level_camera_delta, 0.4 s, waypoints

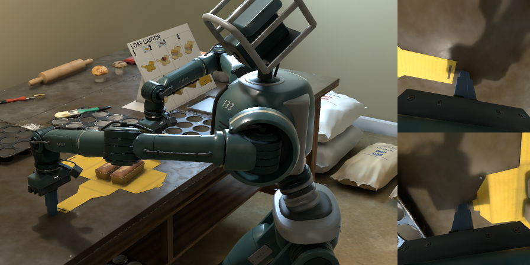R -135 838 1894, 3 100 7, -55 8 -83, 0. L -395 839 1492, -1 100 0, -55 0 -84, 0. Base. Camera 851, 0 38 93, 100 0 0

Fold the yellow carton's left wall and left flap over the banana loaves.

R499504498500500499500 L502503503500500500501 B500500500
